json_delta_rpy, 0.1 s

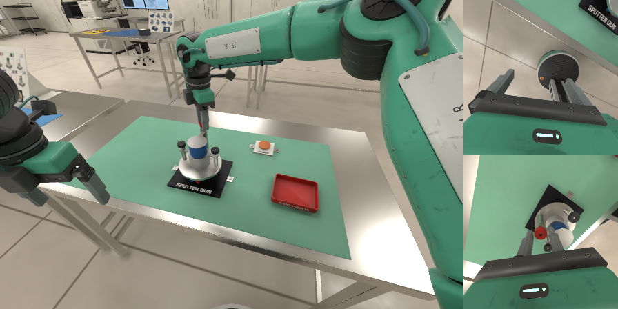R 642 75 181, -1 1 -100, -91 -42 1, 32. L 347 300 206, 0 0 -100, 0 -100 0, 110. Camera 138 0 503, 74 -2 -68, -3 -100 0

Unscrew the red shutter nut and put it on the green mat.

{"right": {"position": {"x": -0.2, "y": -0.3, "z": 0.6}, "rotation": {"roll": 0.0, "pitch": -0.2, "yaw": 0.0}, "grip": 0.00}}
